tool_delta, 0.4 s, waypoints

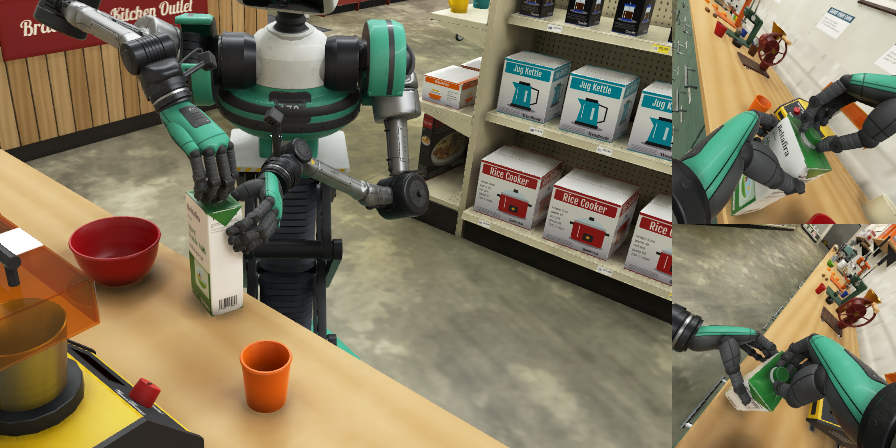R -172 463 951, 0 100 0, 81 0 -59, 18, tips 15 32 123, 23 66 125, 4 64 124, -12 61 122, -28 63 110. L -160 518 955, -80 22 -56, -57 -2 82, 82, tips 15 3 125, 21 -94 126, 4 -95 126, -13 -95 122, -28 -92 108. Camera 670, 2 48 88, 100 -5 0

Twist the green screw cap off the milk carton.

R498501498500500445486t502517494i498488496m501496498r500500500l500500500 L500501502499500501485t496457498i499526499m500513499r500508501l500502501
